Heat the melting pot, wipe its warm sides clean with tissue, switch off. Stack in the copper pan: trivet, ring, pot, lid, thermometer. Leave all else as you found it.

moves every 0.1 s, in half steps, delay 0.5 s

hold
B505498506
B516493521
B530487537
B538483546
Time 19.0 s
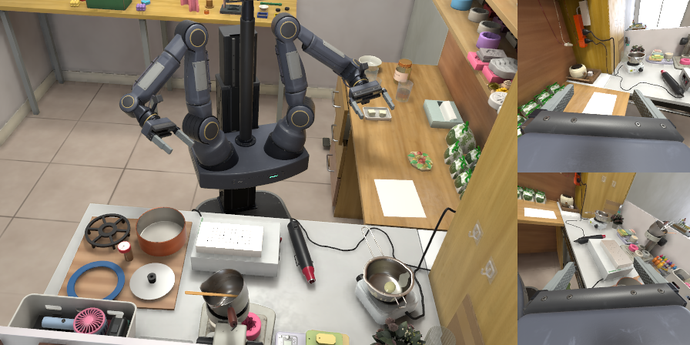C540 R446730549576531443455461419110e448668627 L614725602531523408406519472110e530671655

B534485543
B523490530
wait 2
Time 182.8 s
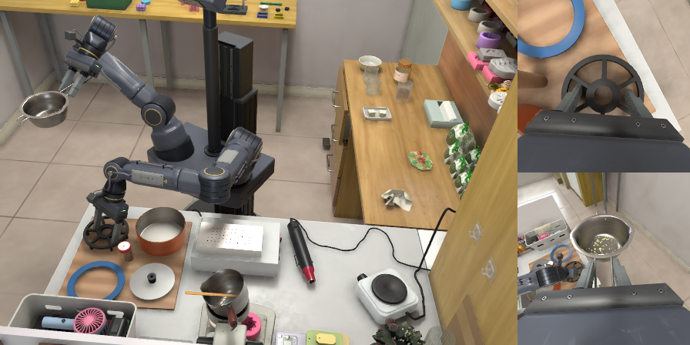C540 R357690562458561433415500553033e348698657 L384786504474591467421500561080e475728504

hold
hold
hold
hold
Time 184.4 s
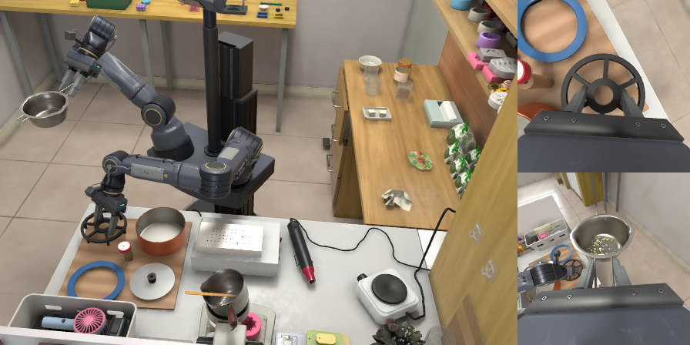C540 R357690562458561433415500553033e348698657 L384777504474590466421500561059e475724506

L589476498500496500500e580480500
L602490498500494500500e595484503
L606498498e600488507
L604502499502496499500e602494513
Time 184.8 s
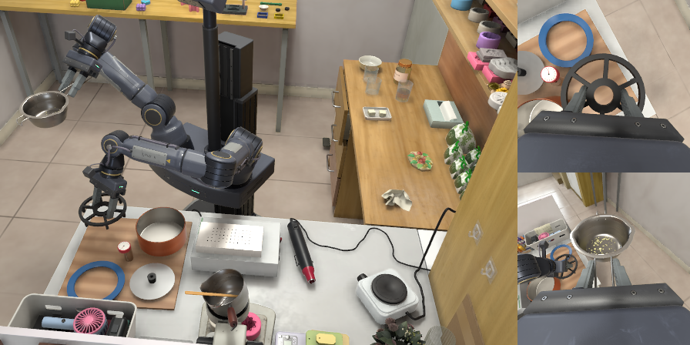C540 R357690562458561433415500553033e348698657 L388758504474590466421500561059e478716508

L594502499e590496517
L578504501e576500518
L557502499
L537502499
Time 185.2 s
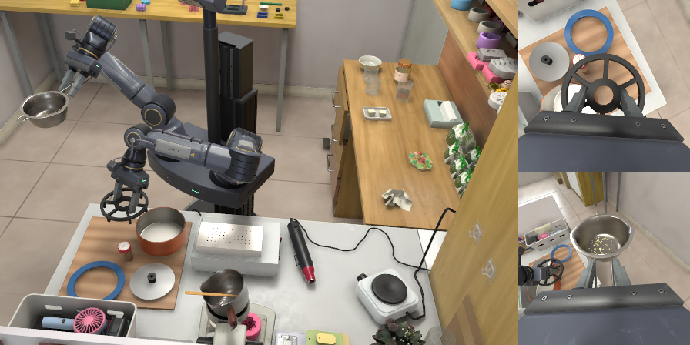C540 R357690562458561433415500553033e347698657 L407754504475590465419500558059e495711509

L518500501
hold
hold
hold
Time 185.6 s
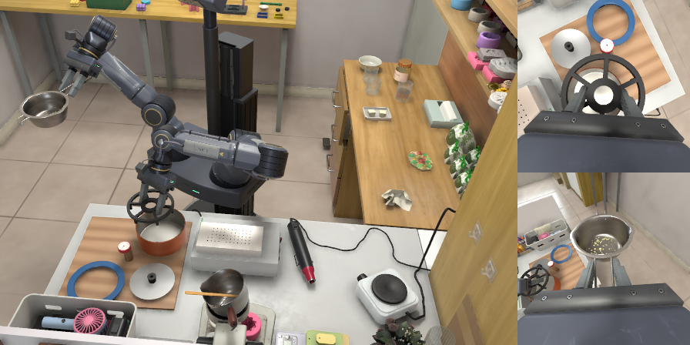C540 R357690562458561433415500553033e348698657 L426755504476591465418500557059e515710512

L501508502
L501522502
L503538500498498501500
L504550502e502522489
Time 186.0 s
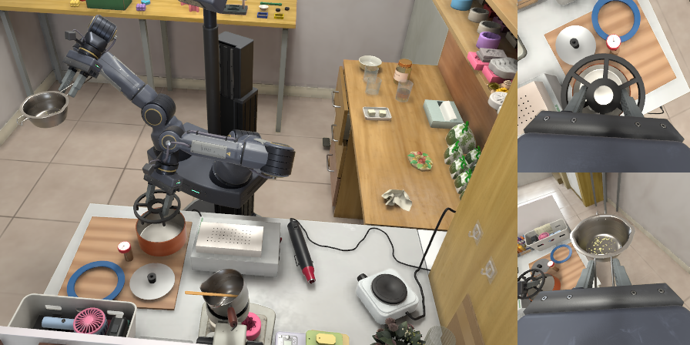C540 R357690562458561433415500553033e348698657 L429755503476591466418500557059e520711514

L504554502e499526486
L503552500e496524488
L501550502e496524488
L501546502500500500500e496524488
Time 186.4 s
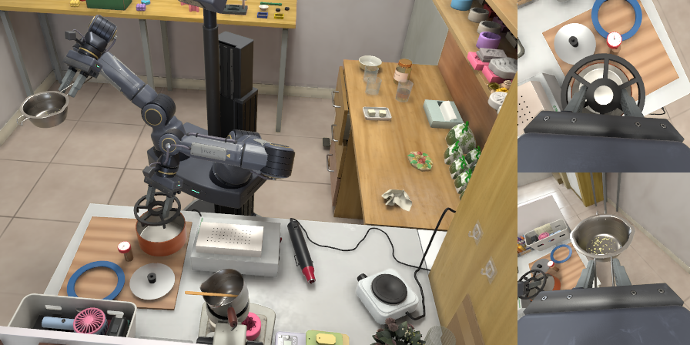C540 R357690562458561433415500553033e348698657 L429759503476591465418500557059e520711513

L501544502
L501544502
L501538502
L501528502
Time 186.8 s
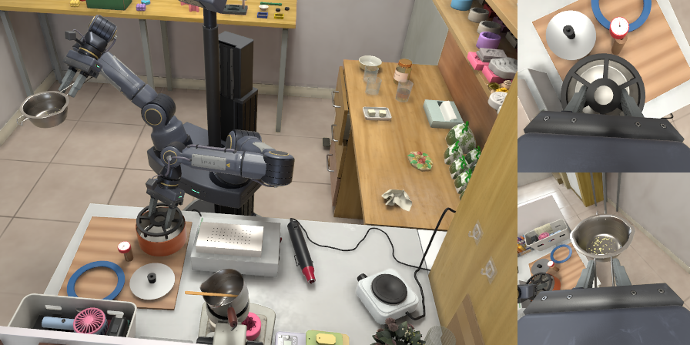C540 R357690562458561433415500553033e347698657 L430771503476590465417500556059e521716511

L501518502
L501508502
L501502502
hold
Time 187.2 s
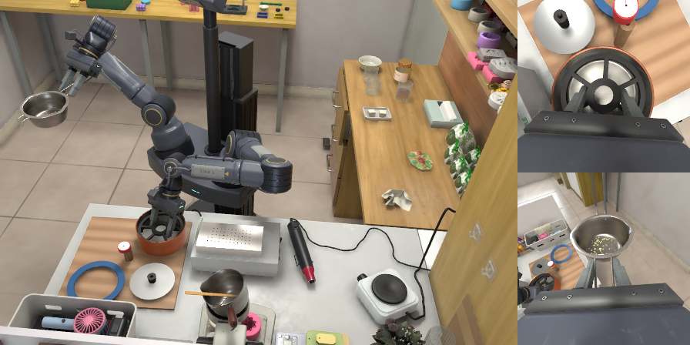C540 R357690562458561433415500553033e347698657 L430781503476591465417500556059e520721508

hold
hold
L501498502500500500513
hold
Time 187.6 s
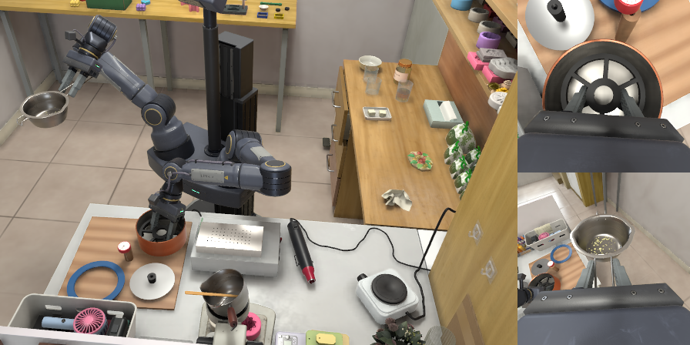C540 R357690562458561433415500553033e347698657 L430785503476591465417500556059e519723507

hold
hold
L501494502
L501488502e503500500
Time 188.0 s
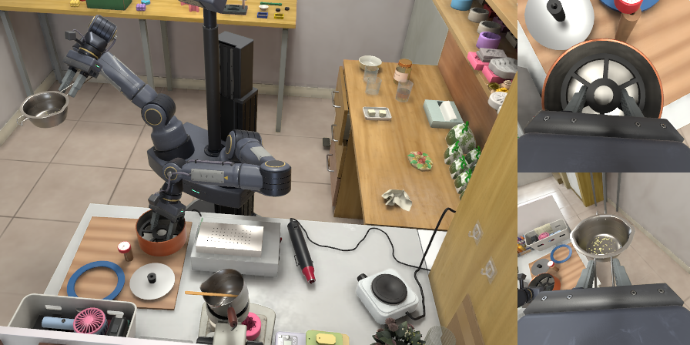C540 R357690562458561433415500553033e347698657 L430785503476591465417500556059e519723507

L501474502e502494503
L503456500e504482509
L499438498e500472513
L492424496e497468512
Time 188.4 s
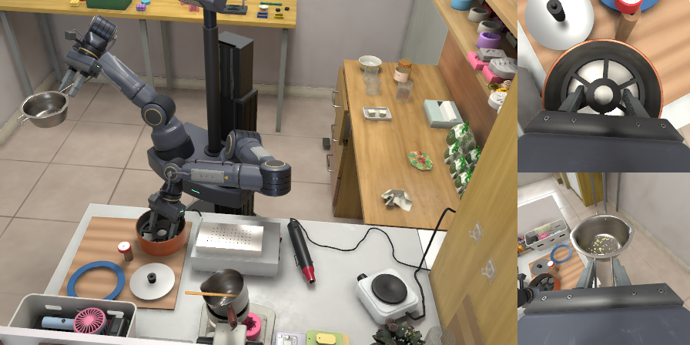C540 R357690562458561433415500553033e347698657 L430785503476591465417500556072e519723507

L479424488e483470508
L464428479e466476501
L447444470498502501500e448488491
L430460457e434500485
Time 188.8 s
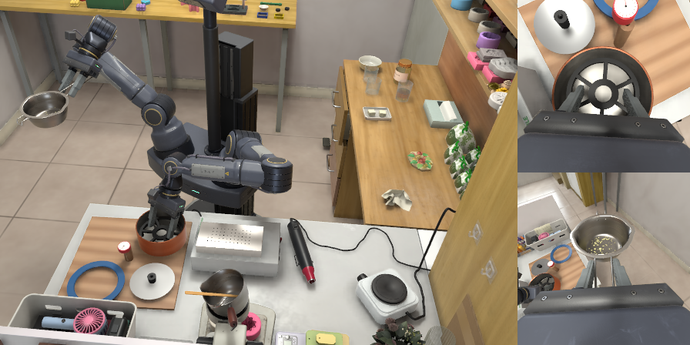C540 R357690562458561433415500553033e348698657 L430776503476591465417500556072e520719509

L420478450e421508482
L415490451e417516483
L414496449e412518486
L411502449e410524490
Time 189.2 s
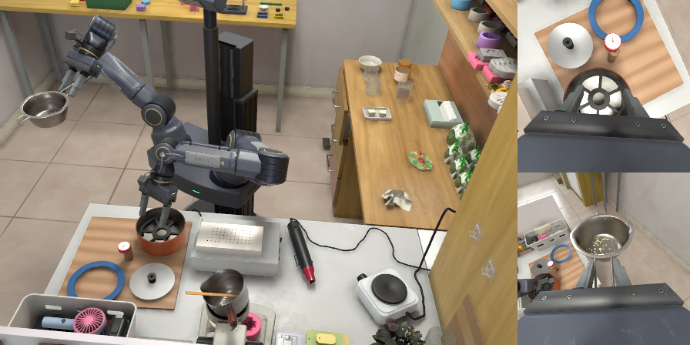C540 R357690562458561433415500553033e348698657 L424762500476591465417500556072e516715510

L413508451
L417518453
L425524457498502501500
L438530464
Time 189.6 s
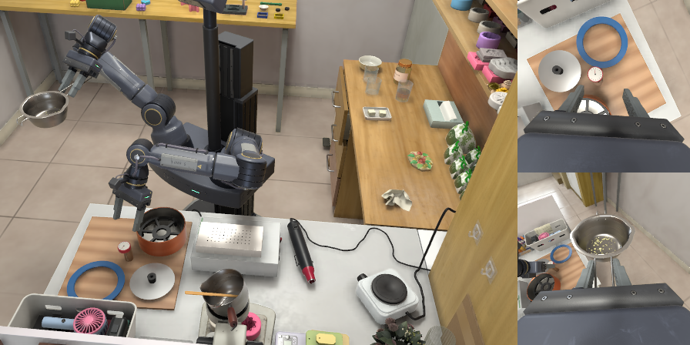C540 R357690562458561433415500553033e348698657 L406758489476590465418500557072e500716507

L455528474498500501500e448528504
L471524482e464526502
L484516489500500500500
hold
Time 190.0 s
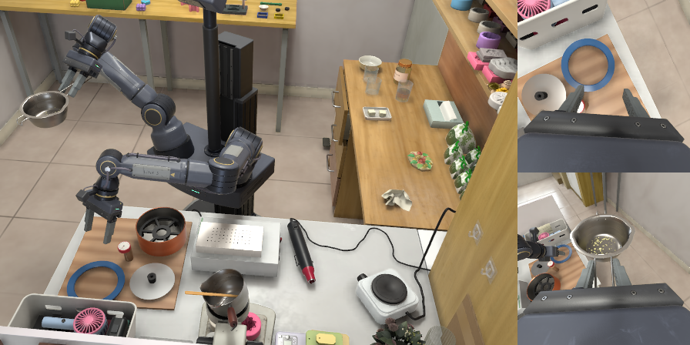C540 R357690562458561433415500553033e348698657 L387761478476591465418500557072e480720506

hold
hold
hold
L498512497500500500468
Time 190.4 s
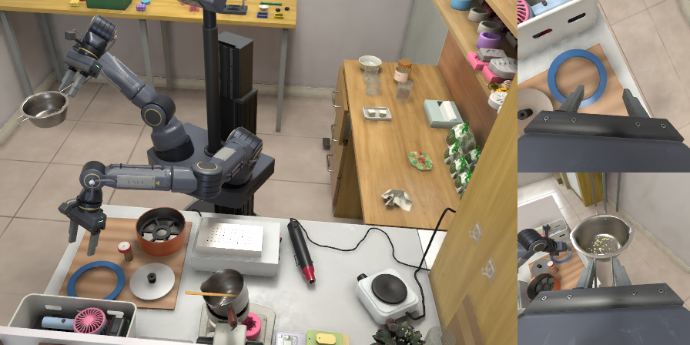C540 R357690562458561433415500553033e348698657 L378767473476591465418500557072e469726507

L494526489
L490546483
L488556481498500501500
L490558483
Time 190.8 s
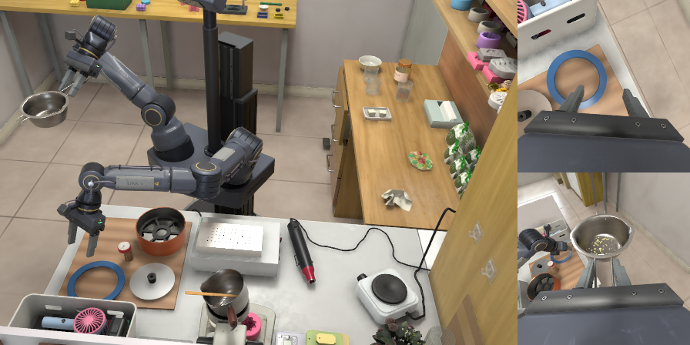C540 R357690562458561433415500553033e348698657 L378767473476591465418500557072e468726507

L495550486e491532494
L498540494e496528495
L500534497e499524496
L502522499
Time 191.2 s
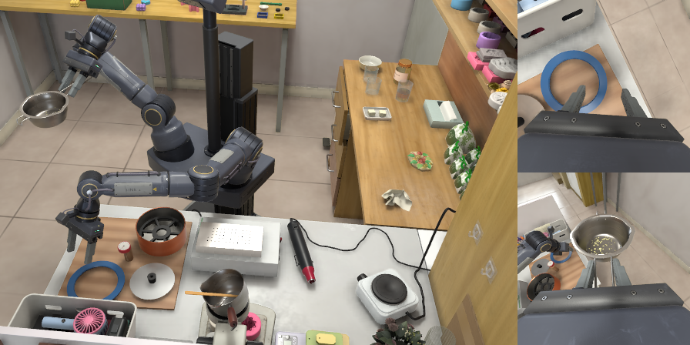C540 R357690562458561433415500553033e348698657 L376774470476591466418500557059e466729507

L500514500
hold
L503500500
hold
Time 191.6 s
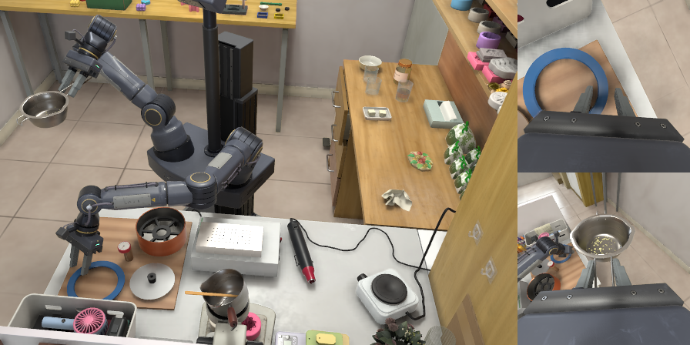C540 R357690562458561433415500553033e348698657 L374785467476590465418500557040e465736506

hold
L503498500500500500471
hold
hold
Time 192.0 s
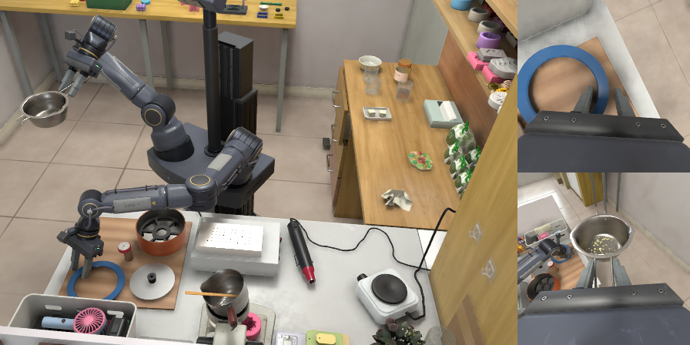C540 R357690562458561433415500553033e348698657 L374788467476590465418500557040e464738506

hold
hold
hold
hold
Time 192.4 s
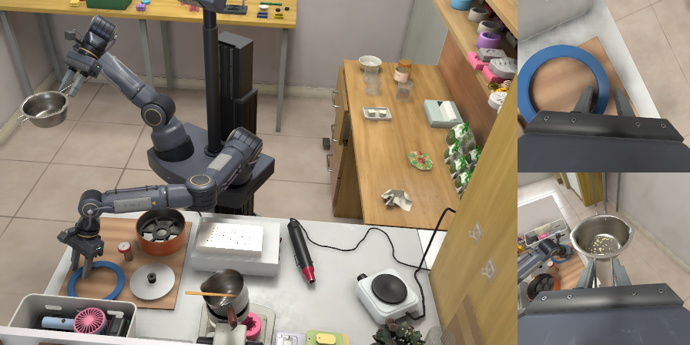C540 R357690562458561433415500553033e348698657 L374788467476590465418500557040e465738506

L501498502
hold
hold
L501492502
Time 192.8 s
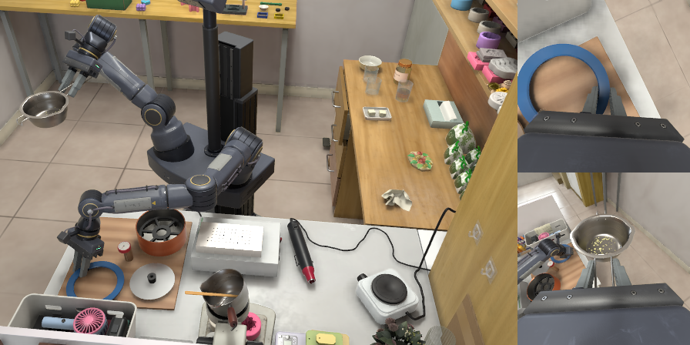C540 R357690562458561433415500553033e348698657 L374788467476590465418500557020e465738506

L501480502
L503460500
L503442500
L503420500e493470510
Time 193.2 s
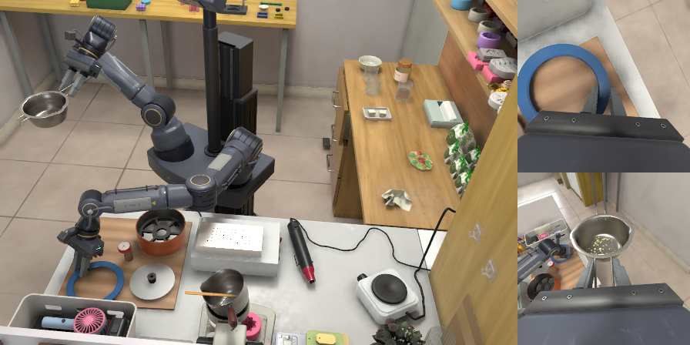C540 R357690562458561433415500553033e348698657 L374788467476590465418500557020e465738506

L505410506
L515414516
L527430530
L543452547
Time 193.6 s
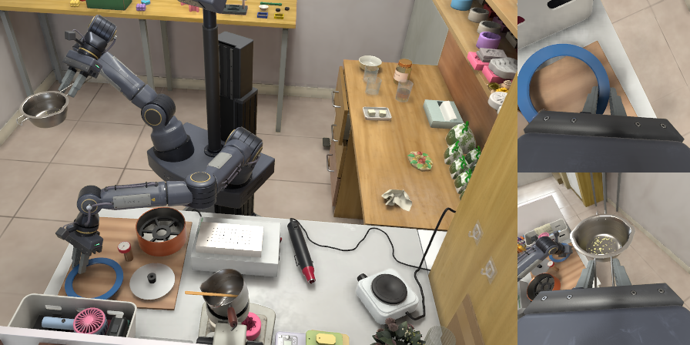C540 R357690562458561433415500553033e348698657 L374782467476590465418500557020e464735506

L557474562500498500500e562476489
L568488574e573482487
L573496580e574480492
L575500583e573476497
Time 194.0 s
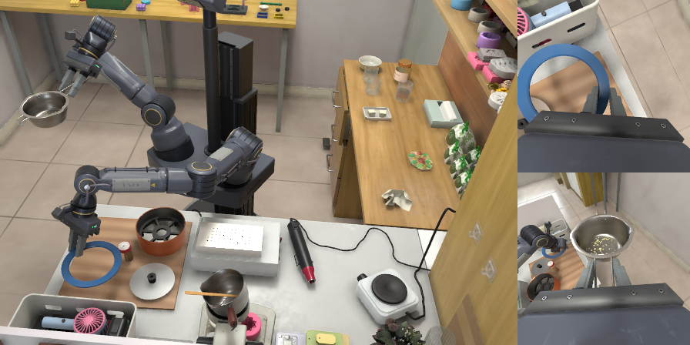C540 R357690562458561433415500553033e348698657 L376764470476590465418500557020e464727508

L574500582e567476502
L571502581e560478507
L573504583502498499500e557480509
L565504573e550482510
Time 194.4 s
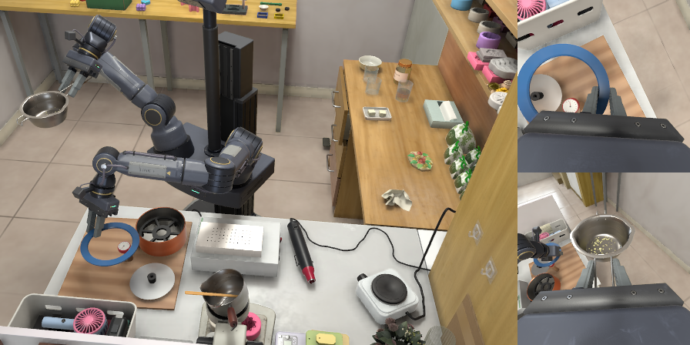C540 R357690562458561433415500553033e348698657 L388759483475590464418500557020e478720507

L557504562e540484510
L539504545
L524504529
L512502513
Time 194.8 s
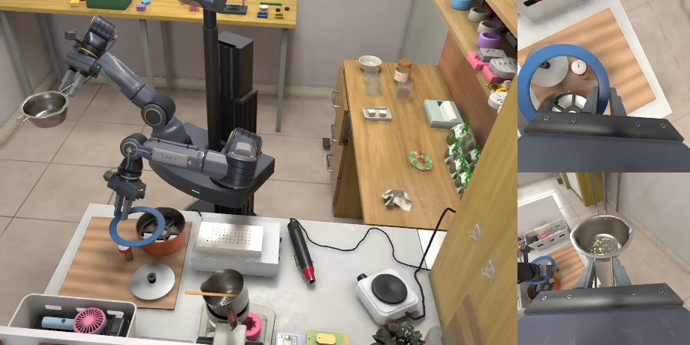C540 R357690562458561433415500553033e347698657 L404760501476590464418500557020e493715507

L506500505
hold
hold
L501508502
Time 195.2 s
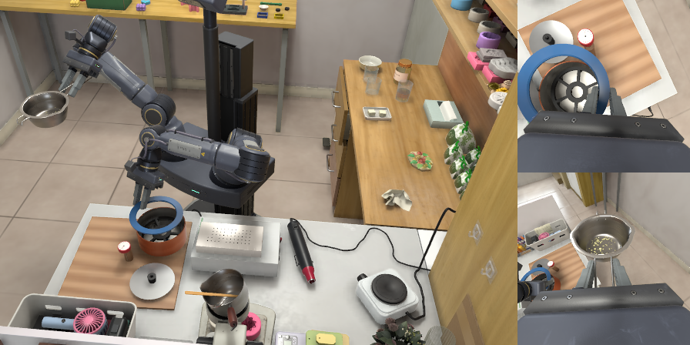C540 R357690562458561433415500553033e348698657 L414761513476590464417500556020e502711509

L501518502
L501532504
L501542504500502500500e496522488
L502540503e496524488
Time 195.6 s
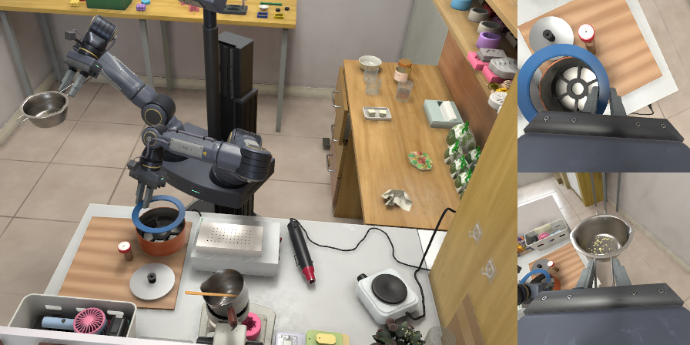C540 R357690562458561433415500553033e348698657 L415761514476591465417500556020e503711510

L501528502
L501516502
L503508500
L503502500
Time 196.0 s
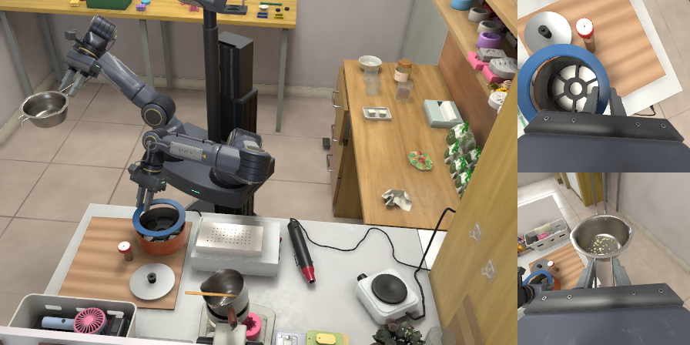C540 R357690562458561433415500553033e348698657 L415766514476591465417500556020e503712509

hold
hold
L501498502500500500514
hold
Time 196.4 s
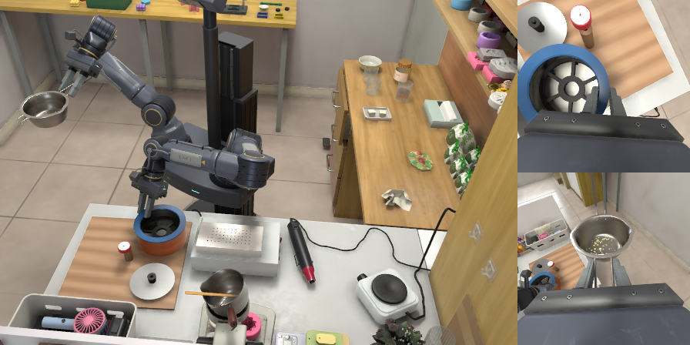C540 R357690562458561433415500553033e348698657 L415772514476591465418500557020e502716507

hold
hold
hold
hold
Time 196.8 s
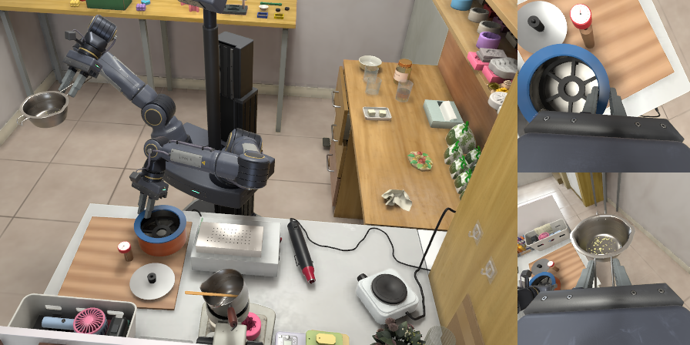C540 R357690562458561433415500553033e348698657 L415773514476591465418500557020e502716507

L501494502
L501486502
L505474496
L509462488
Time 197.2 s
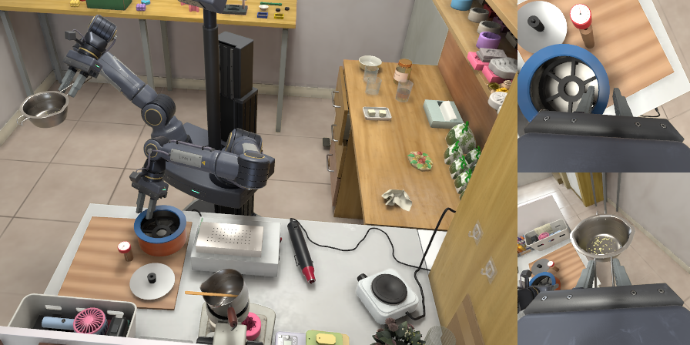C540 R357690562458561433415500553033e348698657 L415773514476591465418500557034e502716507

L519452476498498501500e527488510
L531448459497496502500e541490511
L544452442e554494515
L553460427496496501500e563498517
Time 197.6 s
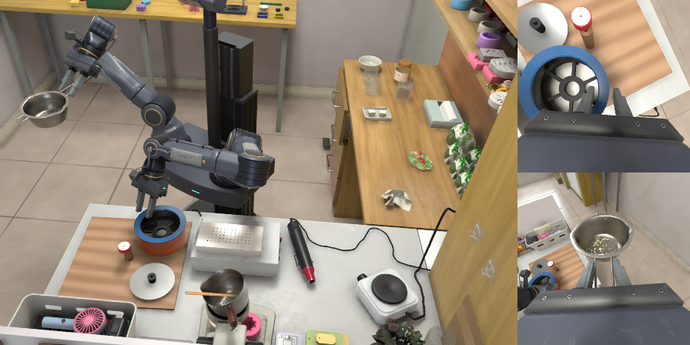C540 R357690562458561433415500553033e348698657 L415771514476591465418500557034e502715507

L561468419496494501500e566504518
L563470415497494502500e563508517
L563472417495496504500e558512517
L566472418494496502500e553512517
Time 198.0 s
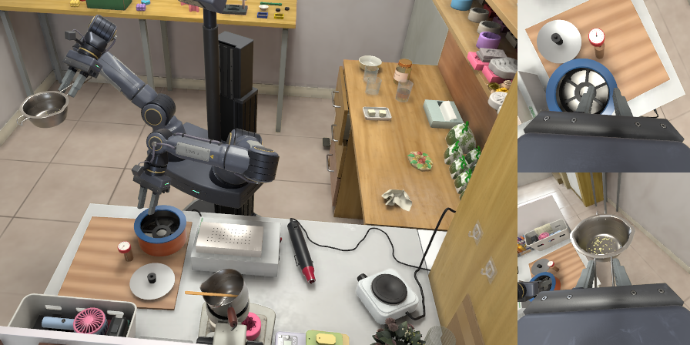C540 R357690562458561433415500553033e347698657 L420760507476590464417500555034e509712510

L565474423494496502500e548512517
L556480435497496502500e538512514
R506498498 L544484449497496502500e526510511
R515498494498500501500 L531488464
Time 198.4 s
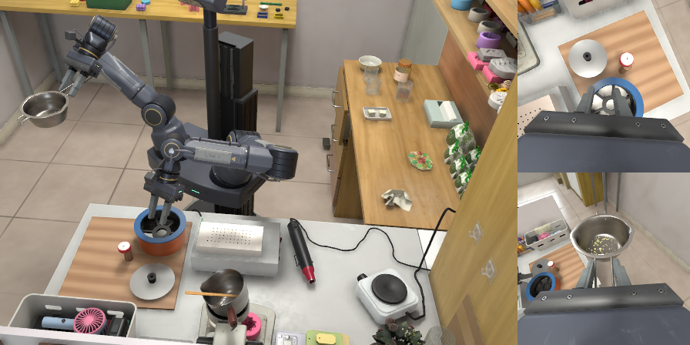C540 R357690562458561433415500553033e348698657 L435753487476589460415500552034e526714514

R531498482497498502500 L517492482498498501500
R550500467497494502500 L508496494
R568500454495492504500
R581502444495490504500
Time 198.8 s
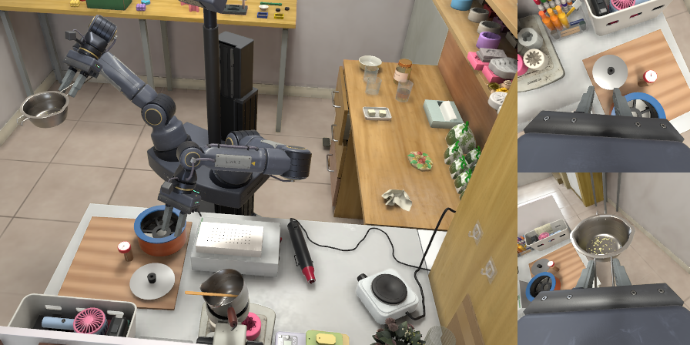C540 R357690562458561433415500553033e347698657 L446748473476587458413500550034e533716517

R585508436495484504500e548452477
R582514433494478502500e544458479
R573522435496472501500e532472479
R565530433496468501500
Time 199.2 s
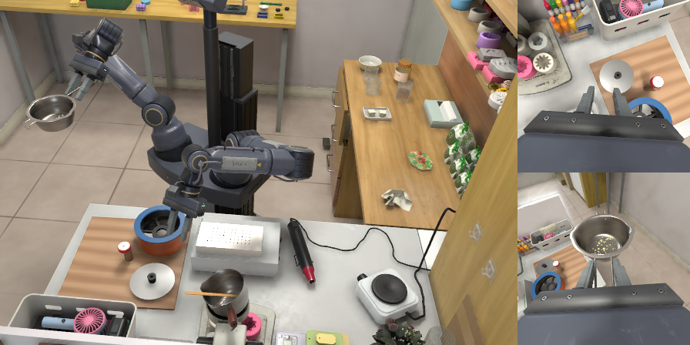C540 R365690556459560431414499550033e350694654 L450747469475587457413500549034e536716518

R550536437496464498500
R538542441498462497500
R527548447499462498500
R521550452499462498500
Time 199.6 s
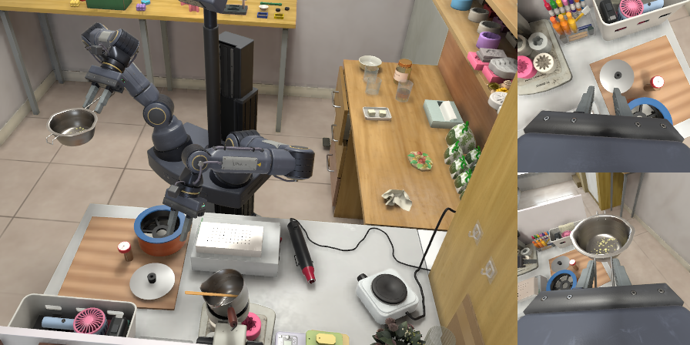C540 R383693542467557424408499539033e360684649 L450747469475587456413500549034e536716518

R516552455499460498500
R511554462500460500500
R513552470500462500500
R514552475500462500500
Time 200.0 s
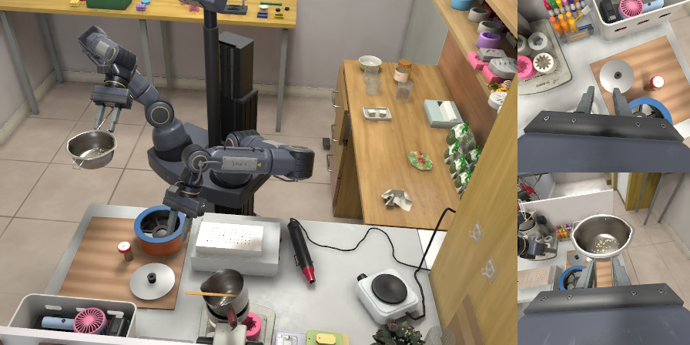C540 R393702528489556418401500514033e359684642 L450747469475587456413500549034e536716518

R517548480500464500500
R522544486500464500500
R527542492500462500500
R528540497500462497500
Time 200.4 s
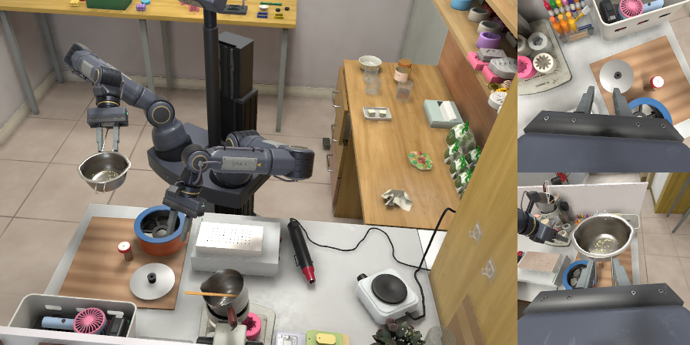C540 R397714519514556419401500484033e347695631 L450747469475587456413500549034e536716518

R530536500499462496500
R534532505498464497500
R535532506499464498500
R534532509498464497500
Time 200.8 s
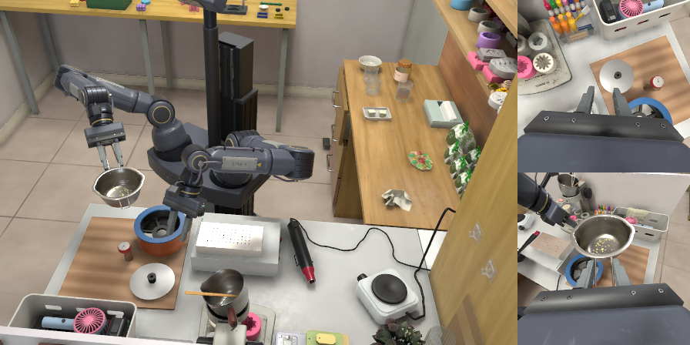C540 R401724514536557426410501457033e338710621 L450747469475587456413500549034e536716518

R532536509498468497500
R526544508498474497500
R518548507499482498500
R510550507500490497500
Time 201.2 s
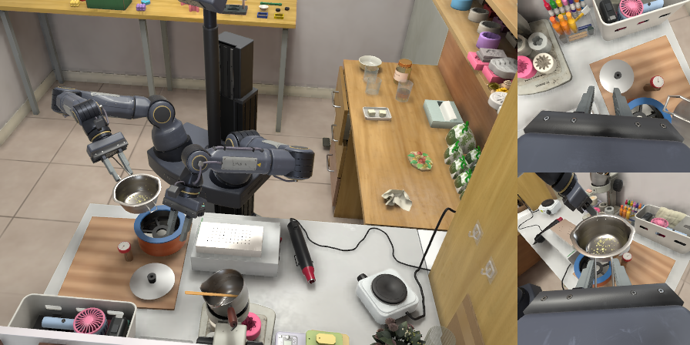C540 R408733514556556439426502433033e334726611 L450747469475587456413500549034e536716518

R505544504
R501532502500498500500
R500518503
R500506503
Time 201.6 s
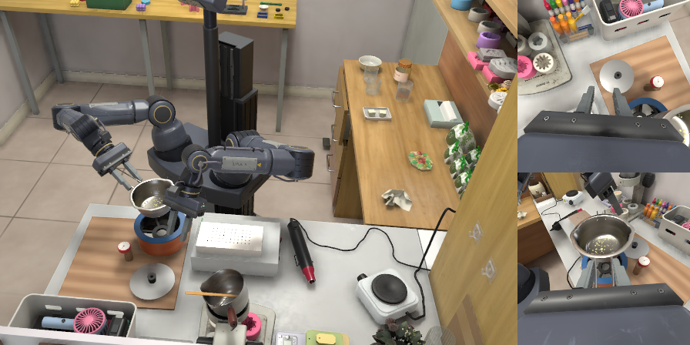C540 R414742515570554453442503418033e333739604 L450747469475587457413500549034e536716518

hold
hold
hold
hold
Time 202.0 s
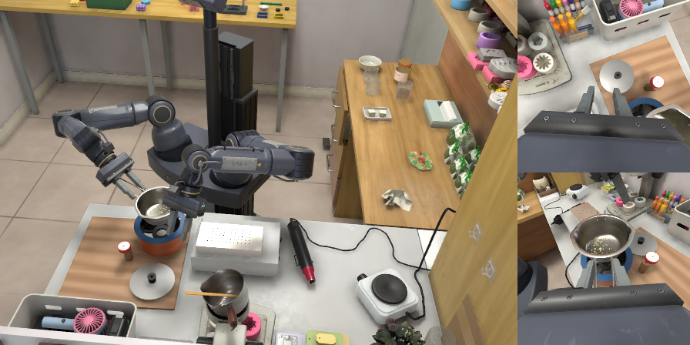C540 R415750515572554456445503416033e333746603 L450747469475587457413500549034e536716518

R497498502
L500498503
hold
R500498503
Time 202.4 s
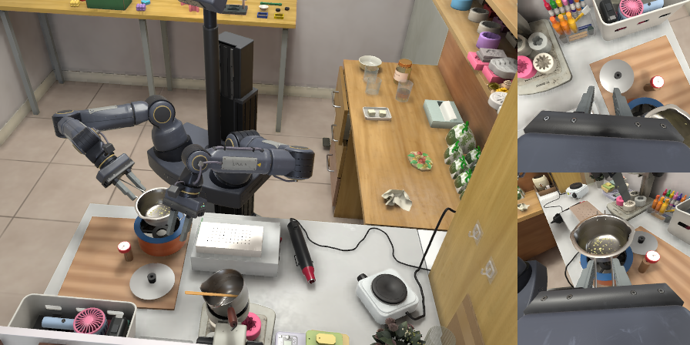C540 R415751516571554456445503416033e333746603 L450747469475587457413500549034e536716518

hold
hold
R501504502
R501514502498500501500
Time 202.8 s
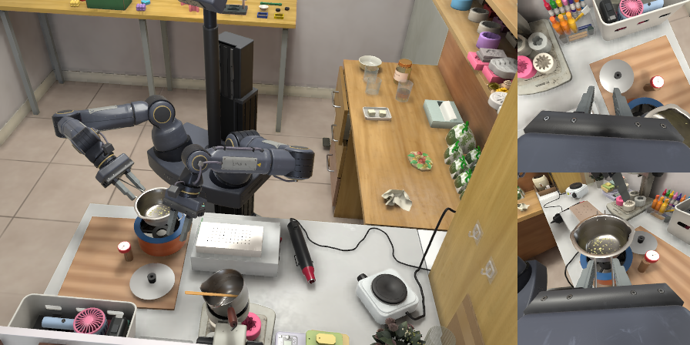C540 R414751516571554456445503416033e333746603 L449747469475587457413500549034e536716518

R501526502497500502500
R500536500497502502500e496524505
R498542501e498528501
R500538503498500501500e500524503
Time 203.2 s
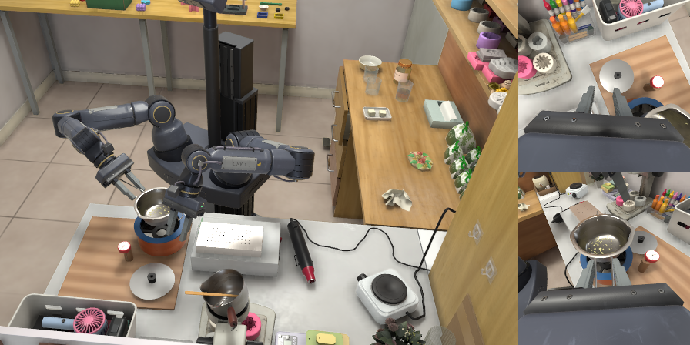C540 R414751516571554456445503416033e333746604 L449747469475587457413500549034e536716518

R501536502e500518503
R501530502e500520503
R500526503e500518503
R500520503500500500500e502514499
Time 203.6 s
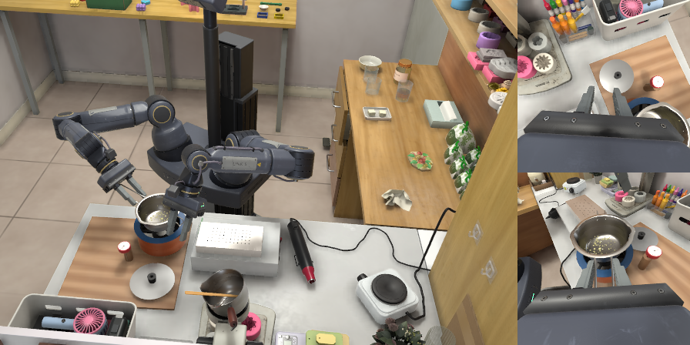C540 R414758515570555454445501417033e332749604 L449747469475587456413500549034e536716518

R500510503e502510499
R501506502
hold
hold
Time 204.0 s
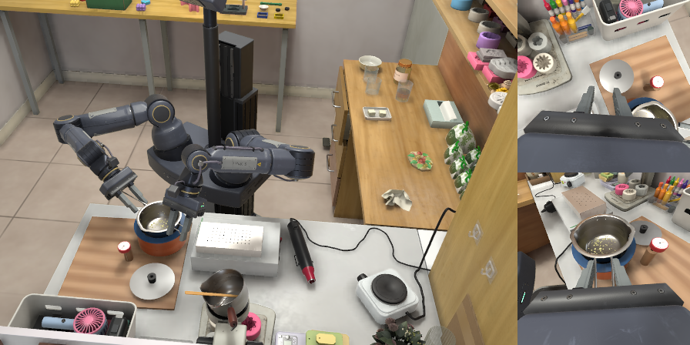C540 R415766515570555454445500417033e332754605 L450748469475587457413500549034e536716518

R500500503
hold
hold
hold
